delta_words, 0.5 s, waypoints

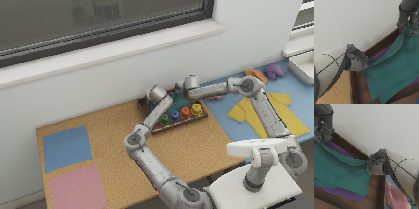R 123 1292 1278, 0 100 0, -38 0 93, 0, tips 23 72 125, 25 87 136, 6 88 136, -11 88 132. L -40 1292 1210, 0 100 0, 38 0 -93, 0, tips 21 -63 131, 26 -75 136, 6 -81 134, -11 -76 131. Base. Camera 1338, -1 73 68, 100 2 0

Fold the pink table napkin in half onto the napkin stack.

R right 0 open 68t488436509i500508499m500507499r500506500 L right 0 open 70t491556503i499481499m500487501r500480500 B500500500
